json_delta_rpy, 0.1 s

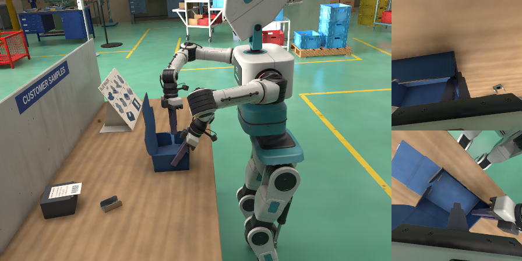R 446 1 132, 1 13 -99, -49 87 11, 0. L 450 129 45, 58 -1 -82, 1 100 0, 8. Base. Camera 370 1442 820, -2 -90 -43, -100 5 -6

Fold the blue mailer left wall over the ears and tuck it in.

{"right": {"position": {"x": 2.5, "y": 6.8, "z": 0.4}, "rotation": {"roll": 0.3, "pitch": 0.3, "yaw": -3.9}}, "left": {"grip": 0.00}}
